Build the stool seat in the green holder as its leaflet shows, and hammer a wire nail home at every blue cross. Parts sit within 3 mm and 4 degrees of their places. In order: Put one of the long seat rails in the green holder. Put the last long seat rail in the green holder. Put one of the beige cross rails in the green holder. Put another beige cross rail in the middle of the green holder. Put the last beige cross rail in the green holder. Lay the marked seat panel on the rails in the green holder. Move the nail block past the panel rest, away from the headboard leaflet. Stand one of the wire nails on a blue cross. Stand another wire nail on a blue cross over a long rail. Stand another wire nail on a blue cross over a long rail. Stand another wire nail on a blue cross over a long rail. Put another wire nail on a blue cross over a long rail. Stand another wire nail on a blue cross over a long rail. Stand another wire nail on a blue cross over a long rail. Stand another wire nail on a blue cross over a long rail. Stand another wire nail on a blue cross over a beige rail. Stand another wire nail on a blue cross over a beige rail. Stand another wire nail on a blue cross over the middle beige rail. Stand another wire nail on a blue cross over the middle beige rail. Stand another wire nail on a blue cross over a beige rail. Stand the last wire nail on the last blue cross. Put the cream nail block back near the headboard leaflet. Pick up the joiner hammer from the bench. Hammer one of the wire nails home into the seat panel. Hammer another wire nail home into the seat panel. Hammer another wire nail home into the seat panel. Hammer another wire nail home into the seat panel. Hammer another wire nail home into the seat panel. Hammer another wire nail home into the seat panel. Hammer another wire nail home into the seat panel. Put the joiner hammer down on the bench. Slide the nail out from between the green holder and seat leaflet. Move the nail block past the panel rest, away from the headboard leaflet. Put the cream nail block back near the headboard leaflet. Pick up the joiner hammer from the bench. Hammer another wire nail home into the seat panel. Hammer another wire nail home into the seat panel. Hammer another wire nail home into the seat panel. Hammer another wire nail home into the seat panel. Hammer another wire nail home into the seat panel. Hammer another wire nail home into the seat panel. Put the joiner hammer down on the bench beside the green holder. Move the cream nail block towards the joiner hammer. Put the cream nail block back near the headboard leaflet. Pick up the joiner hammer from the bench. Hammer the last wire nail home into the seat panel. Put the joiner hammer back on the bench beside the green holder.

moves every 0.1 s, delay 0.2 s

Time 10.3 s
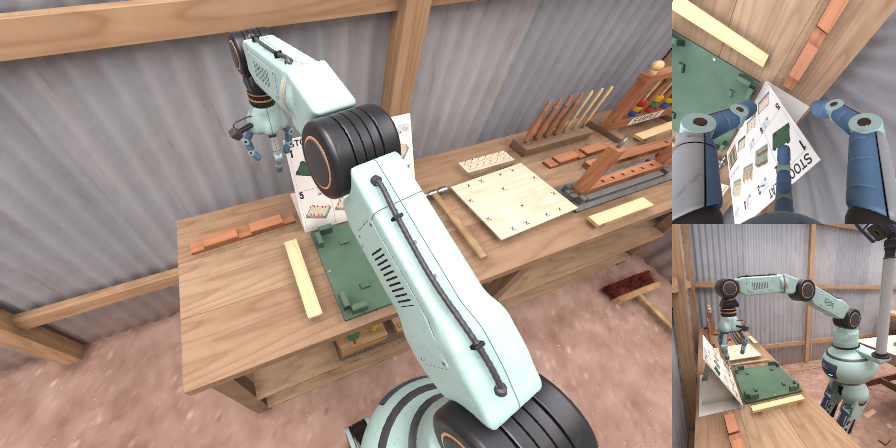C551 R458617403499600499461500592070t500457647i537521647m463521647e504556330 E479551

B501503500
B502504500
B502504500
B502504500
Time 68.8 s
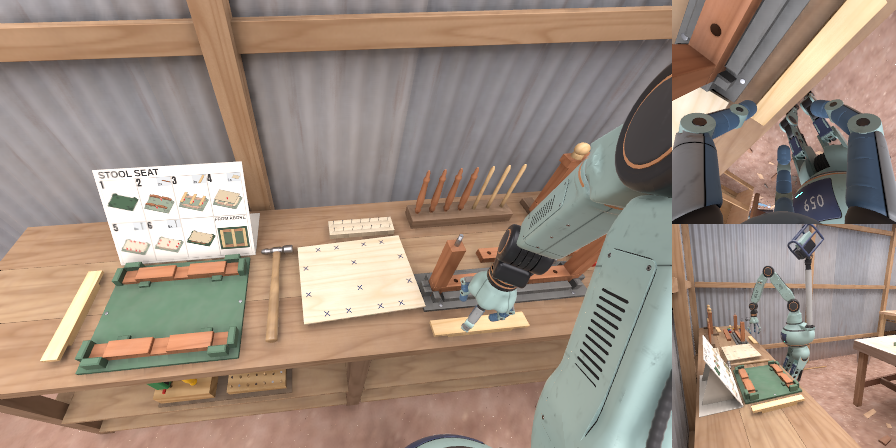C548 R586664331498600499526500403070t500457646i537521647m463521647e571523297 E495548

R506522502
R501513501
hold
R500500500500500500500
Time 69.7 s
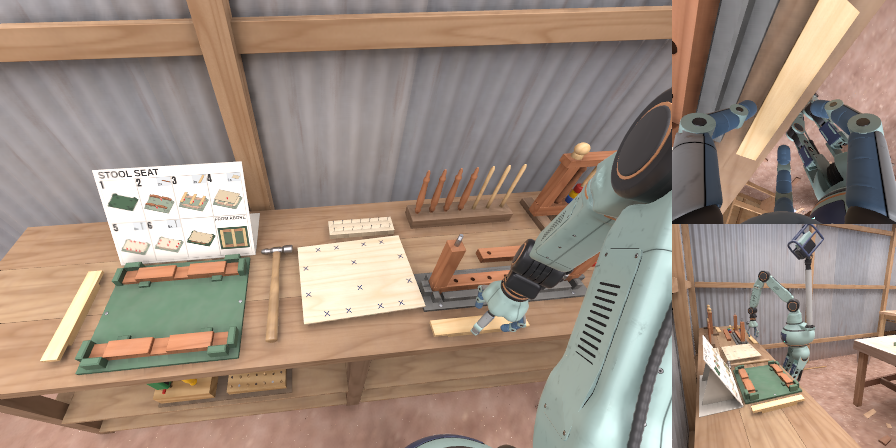C548 R595676331498600499511499401070t500457646i537521647m463521647e580533304 E495548

R498517498
R498516499
R499514500
R500513500
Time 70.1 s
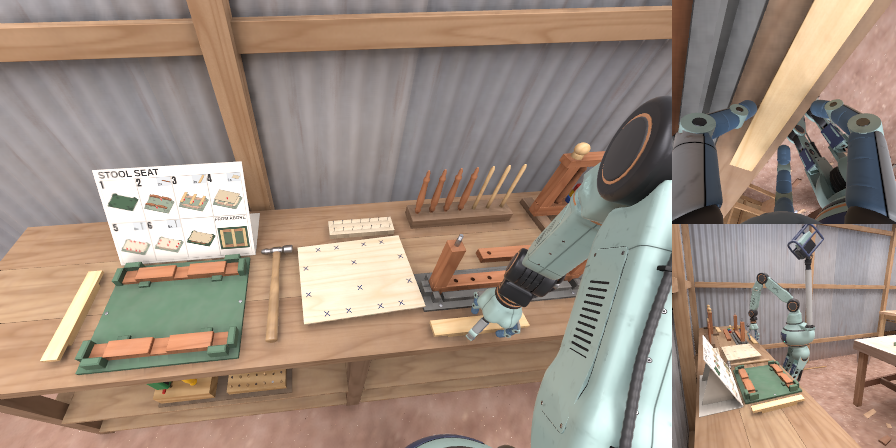C548 R594683330498600499510499401070t500457646i537521647m463521647e581538308 E495548

R500512500
R500507500
Ri501500500
hold
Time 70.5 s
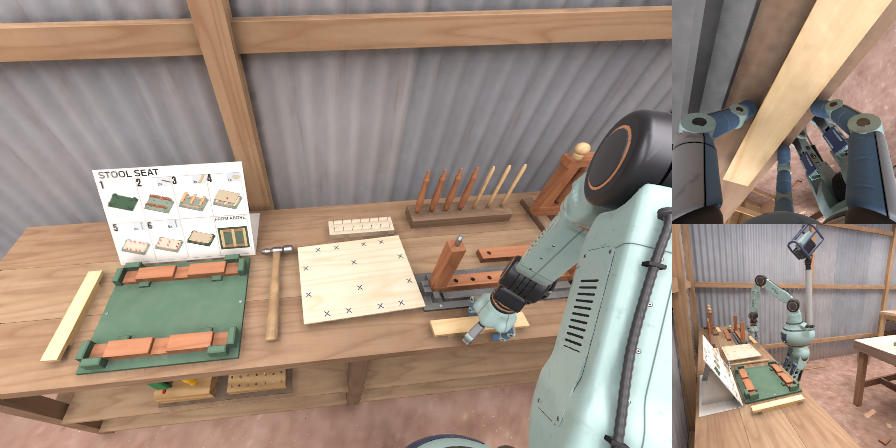C548 R594689330499600499511499401070t500457646i537522646m463521647e583542311 E495548

hold
Rt500505500i496498501m504498500
hold
hold
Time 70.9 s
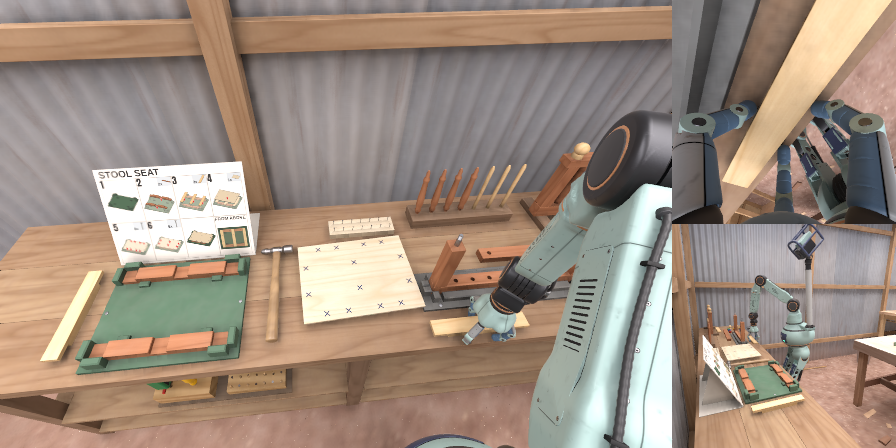C548 R594689330499600499511499401070t500457646i537521646m463521647e583542312 E495548

Rt500499500m504497500
Ri496497500m504498500
Rt500501500i499500500m501500500
Rt500510498i488493498m511494497
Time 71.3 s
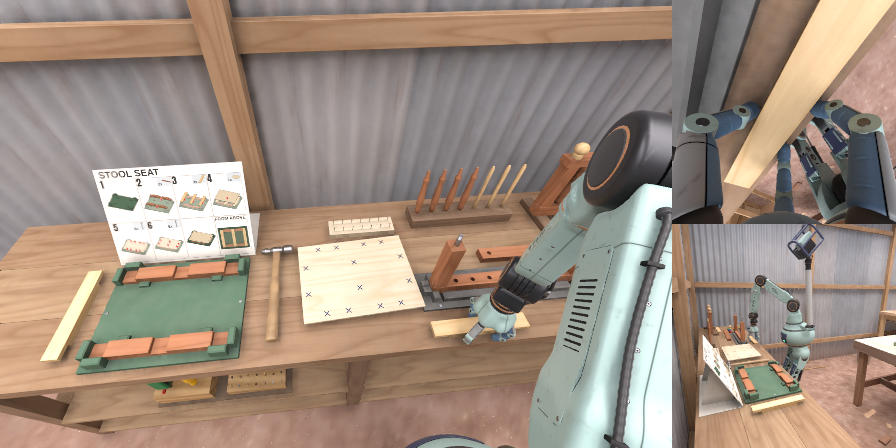C548 R595689330499600499510499401065t500460646i536521646m466520647e583542312 E495548

Rt500519495i477487493m521488492
R499503500t500525492i470483488m528484487
Rt500518495i482489493m517488492
Rt500515497i498493500m504490499
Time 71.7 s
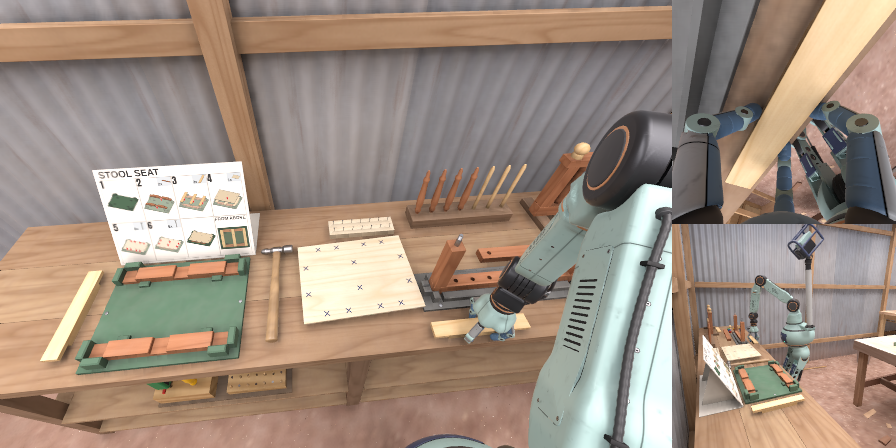C548 R594689330499600499511499401050t500465645i528517645m475516645e583542312 E495548

Rt500510498i512495504m490493503
Rt500508499i514497504m487494504
Rt500506499i513497503m487495503
Rt500503500i501498500m498498500
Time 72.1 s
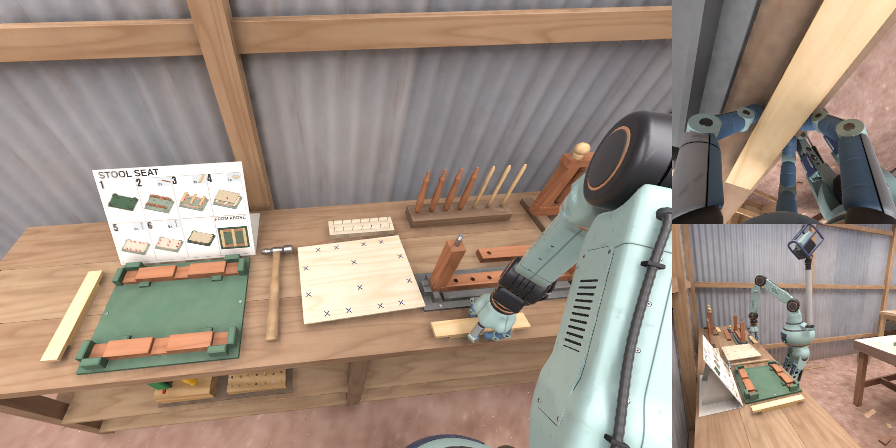C548 R594689331499600500510500401036t500465646i516516642m486516642e583542312 E495548

Rt500501500i493499498m507499498
Ri500498500m501496500
Rt500508498i493492497m507490497
Rt500516495i486486493m513485492
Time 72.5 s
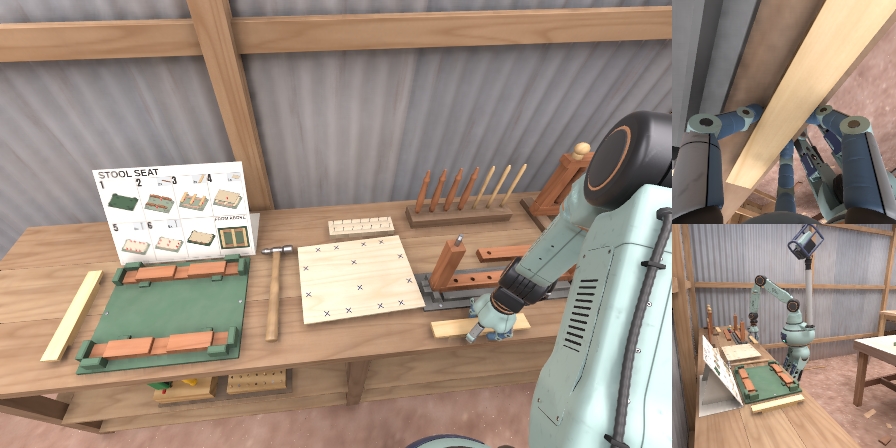C548 R594689331499600500510500401046t500465646i524517645m478517645e583542312 E495548

Rt500522493i479483489m520482488
Rt500521493i483485491m518484489
Rt500523493i489485493m512483492
Rt500523492i495485495m505483494
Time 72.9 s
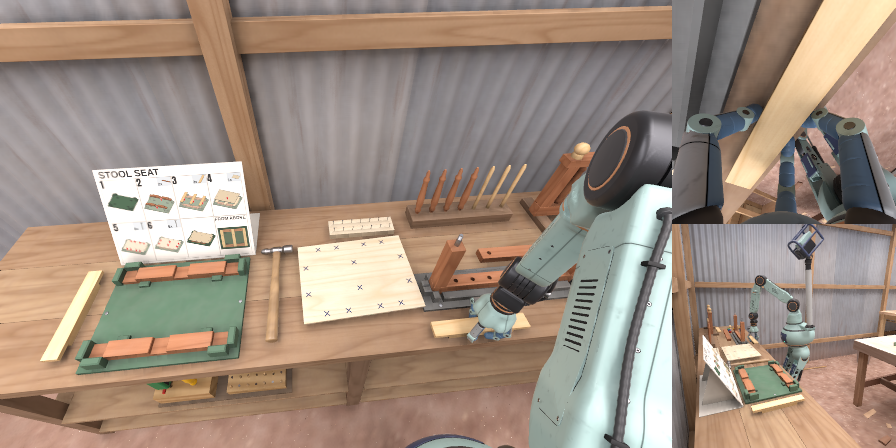C548 R594689331499600500510500401036t500465646i516515643m486515643e583542312 E495548

Ri496484495m504482495
Ri497483495m503481495
hold
Rt500524491i497482495m503480494
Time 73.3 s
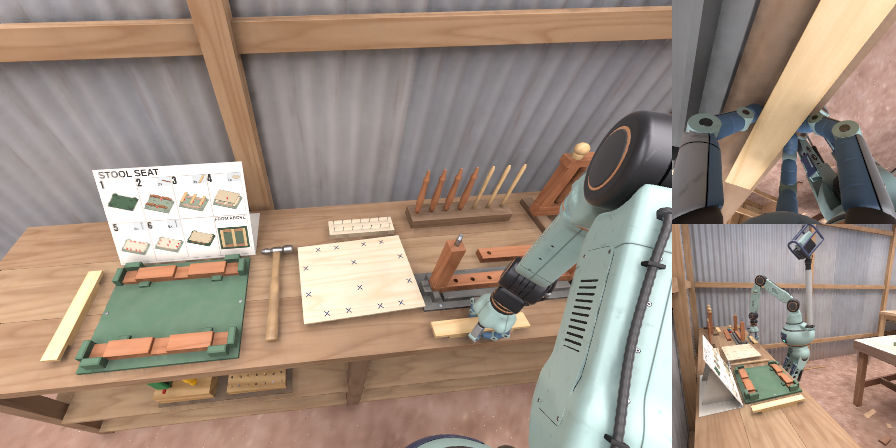C548 R594689330499600500510500401032t500465646i512514642m490514642e583542312 E495548

hold
Ri499482495m501480494
hold
R499498500i500481495m500480495
R499489500
R500477500i501482496m498480496
R500466499
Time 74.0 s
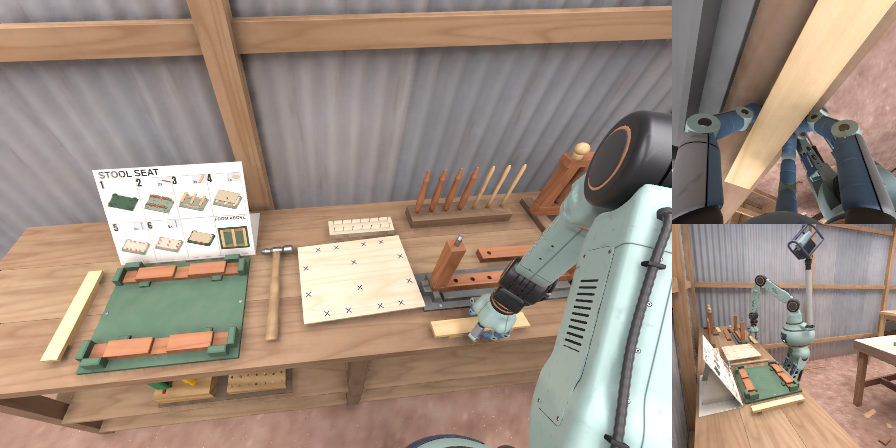C548 R594689330499600500510500401031t500463646i512513642m490513642e583542311 E495548

R498457499500499500500i503482496m497480496
R494450500500498500500
R480459502499495500500
R460479503499490500500
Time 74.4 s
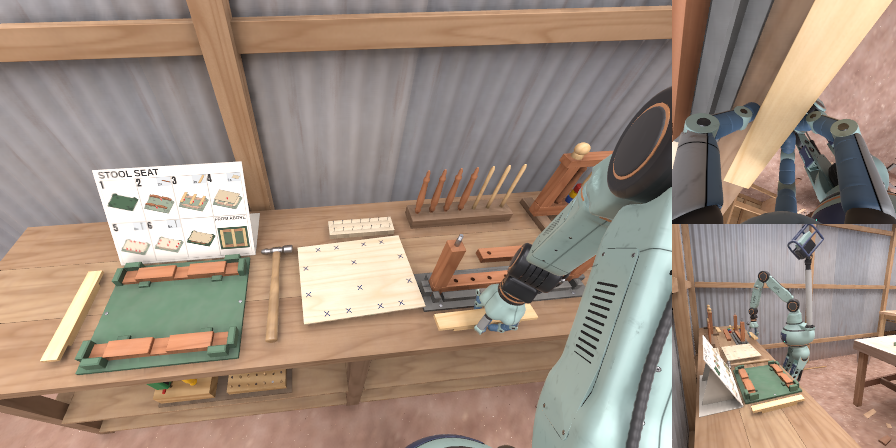C548 R594677330499600499511500401031t500462646i513512642m490512642e578531303 E495548

R447495504499486500500
R443499504500485501500
R443500504500485501500
R443500503500485501500
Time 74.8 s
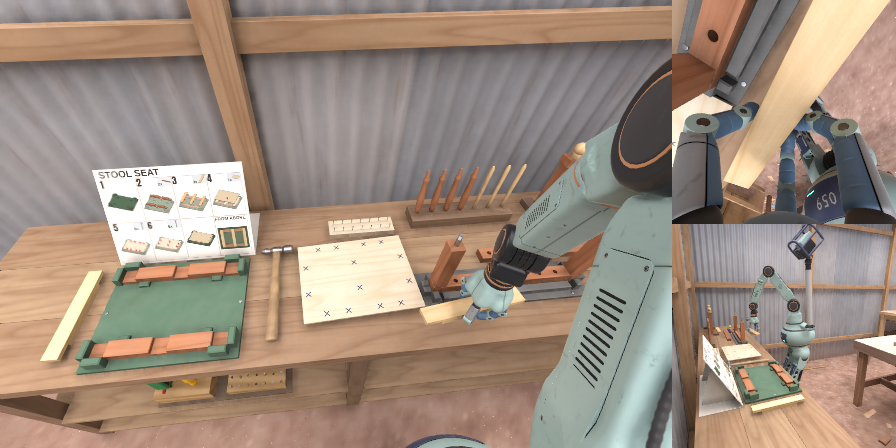C548 R579664331499600499525499403031t500461646i513511642m490511642e566522297 E495548

R443500503500485501500
R442500504500485501500t500528490i503483497m497482496
R442500504500485501500
R443500504500485501500
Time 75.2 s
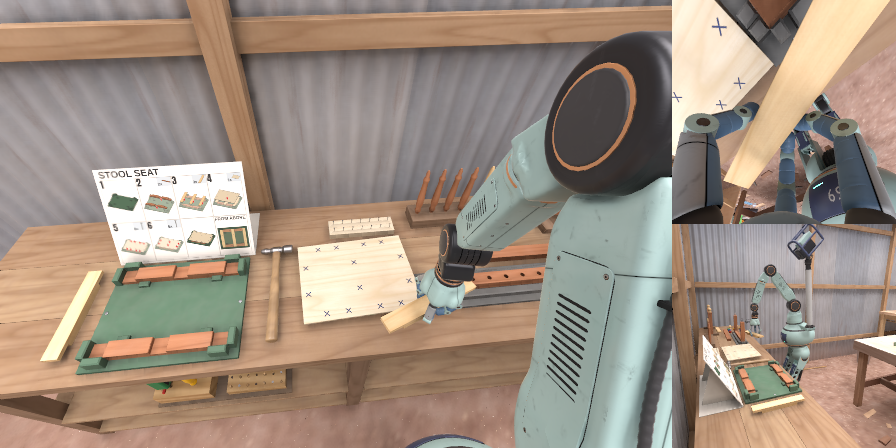C548 R554663332500600499546499411031t500461646i513511642m490511642e553521297 E495548

R443501505500484501500
R443501504500484501500
R442500504500485502500
R443500504500485502500
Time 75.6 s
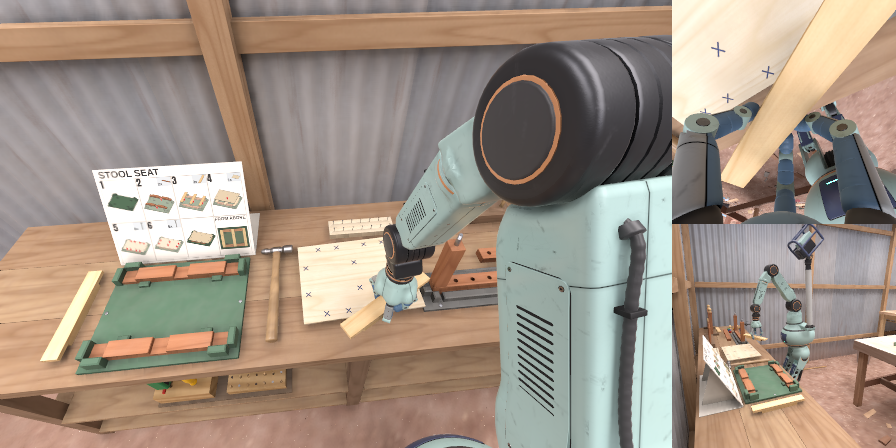C548 R529664334500600498565499424032t500461646i512511642m487510643e539523298 E495548

R442500504500485501500
R442501505500485501500
R442501505500485501500
R444500506500485501500t500529489i505483497m500483495
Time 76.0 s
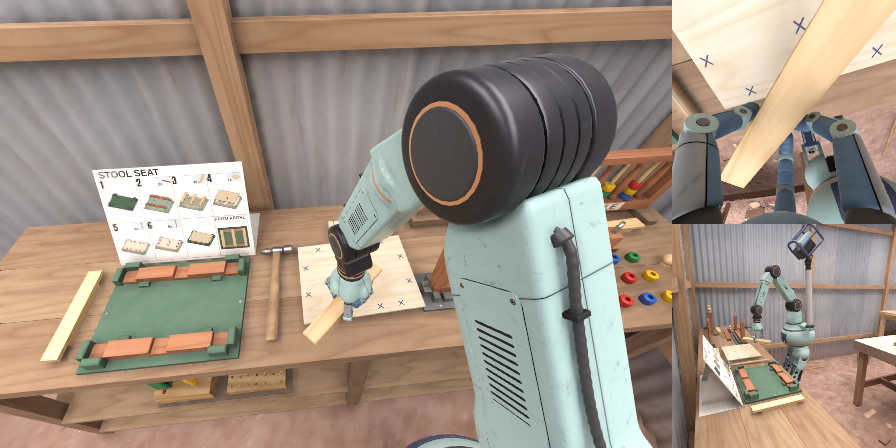C548 R504663335500600498581499441032t500461646i512511642m487510643e526526297 E495548

R443500508500485501500
R444500509500485501500
R444500511500485501500
R444500512500485501500
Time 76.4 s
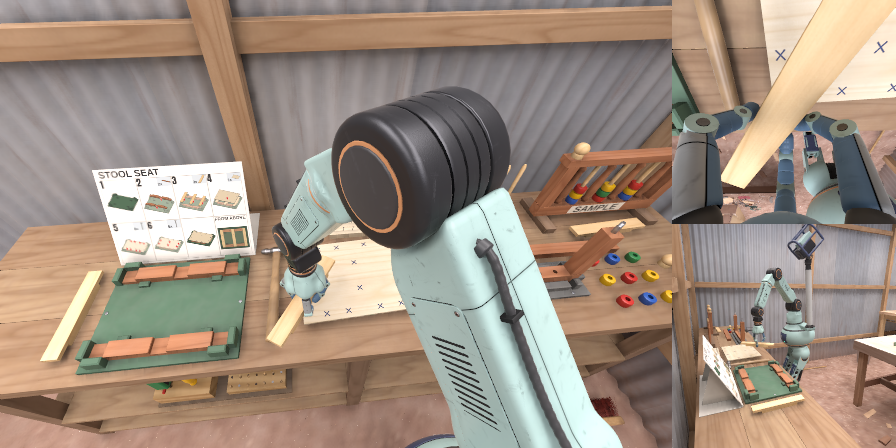C548 R479664337501600498592499461032t500461646i512511642m488511643e513532298 E495548

R444500513500486501500
R445500514500486502500
R445501513500485501500
R445502513500485501500
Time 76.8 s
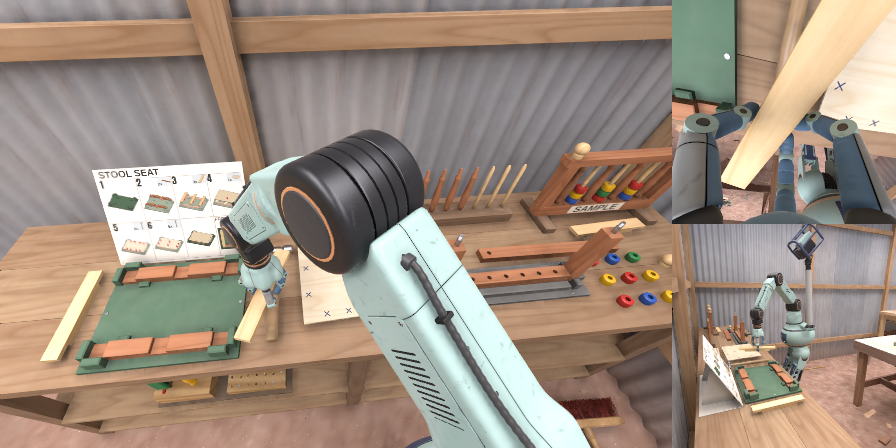C548 R454663342501600498598499483032t500461646i513511643m488511643e501543299 E495548

R450510512500487501500
R462522510501490501500
R476528506501493501500
R490525503
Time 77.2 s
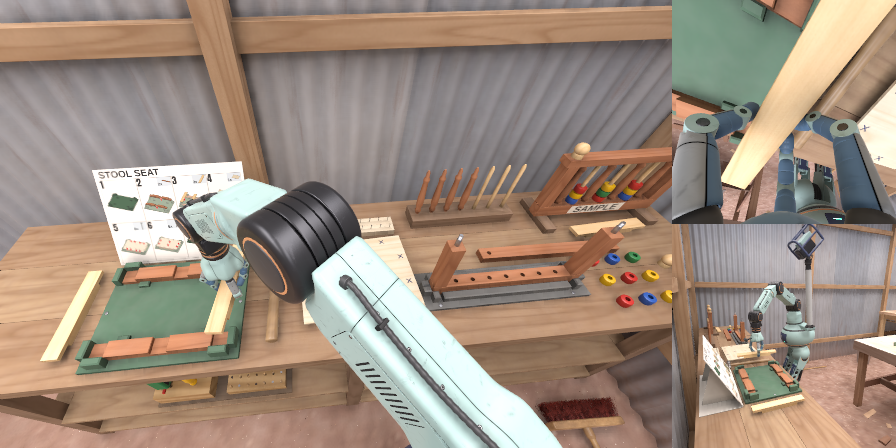C548 R431665347501600497600499504032t500461646i513511643m488511643e489561301 E495548

R498517501
R500507501
hold
hold
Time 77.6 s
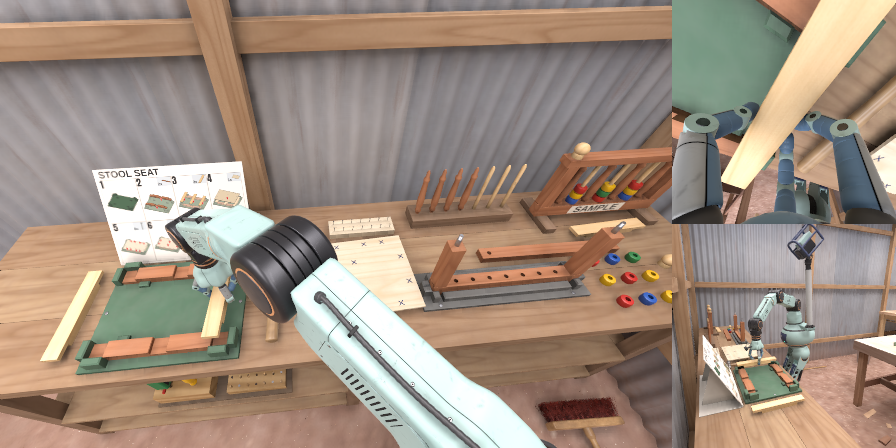C548 R424676348501600497599499511032t500461646i513511643m488511643e484573302 E495548

R501500500
hold
hold
hold
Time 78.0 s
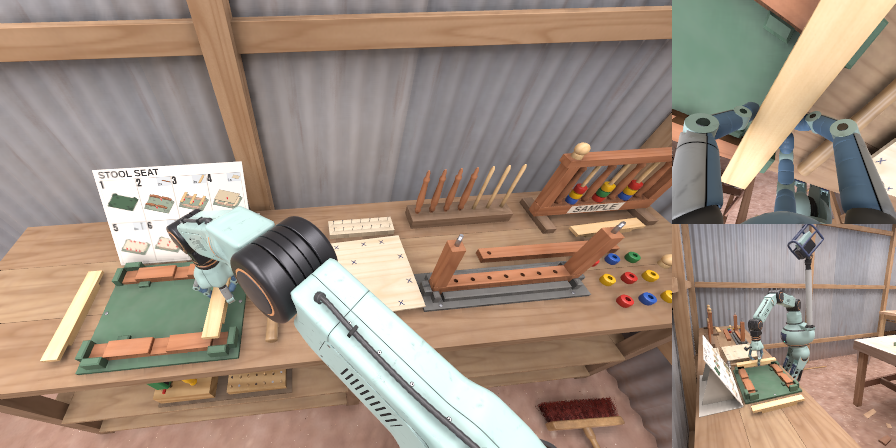C548 R424676349501600498599500510032t500461646i513511643m488511643e484573302 E495548

R501500499500499501500
R502501498
R503502497501499502500
R503503497501499502500
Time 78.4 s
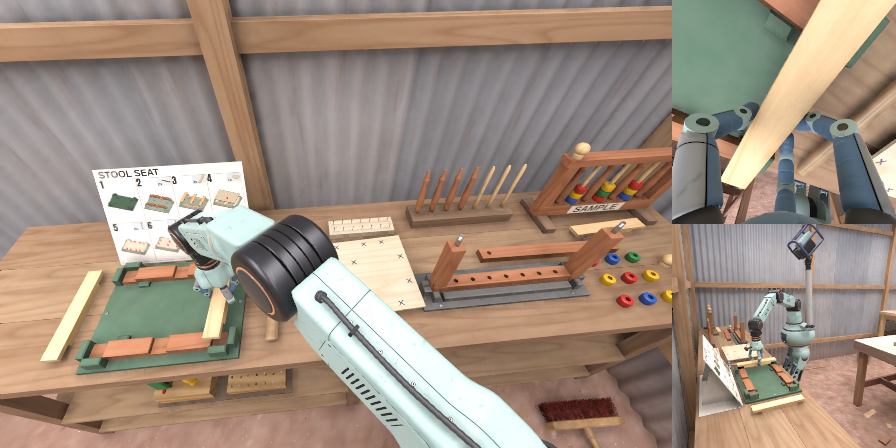C548 R424676348500600498599500511032t500461646i513511643m488511643e485573302 E495548

R502504498501499501500
R501505499
R500506499
R500506500
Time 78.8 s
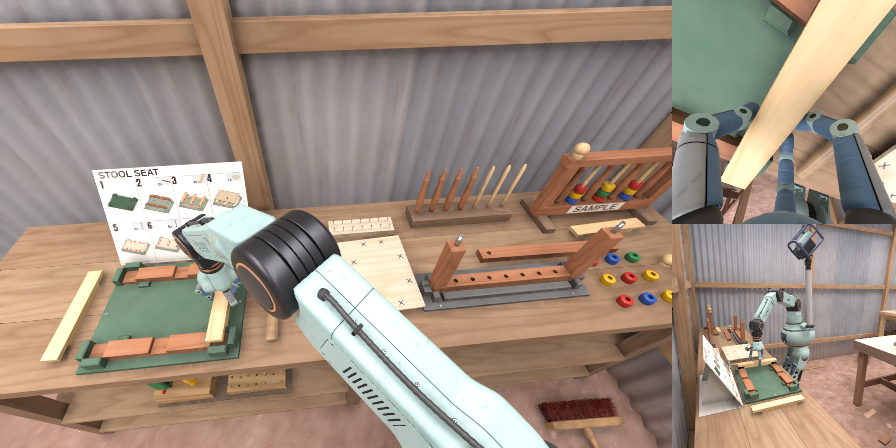C548 R425678347498600499599502513032t500461646i513511643m488511643e485570302 E495548

R500505500
R500505500
R500505500
R500505500
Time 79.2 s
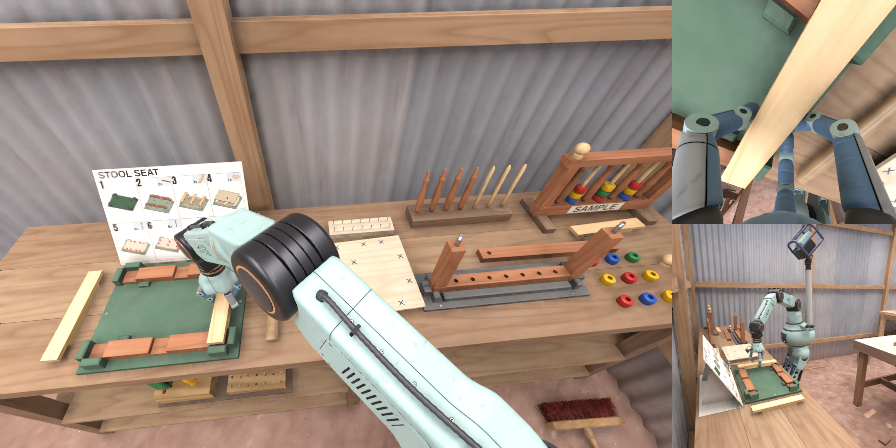C548 R425681347498600499599502513032t500461646i513511643m488511643e485572302 E495548

R500505500
R500506500
R500506500
R500506500
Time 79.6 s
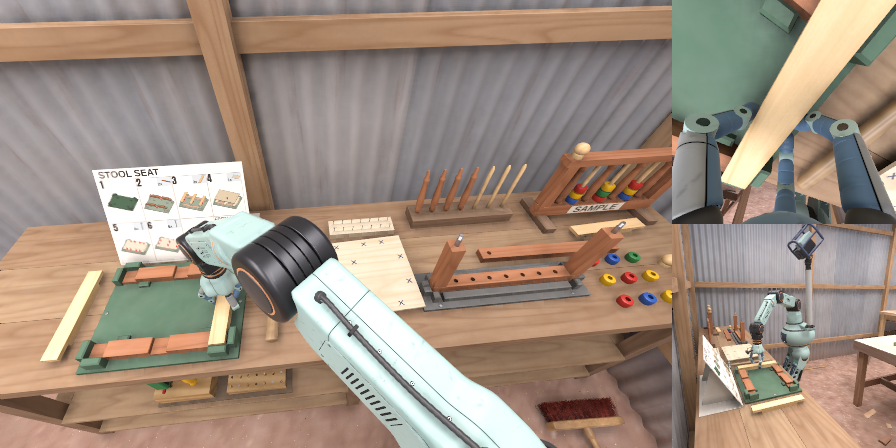C548 R425683347498600499599502513032t500461646i513511643m488511643e484574302 E495548

R500500500
hold
hold
hold
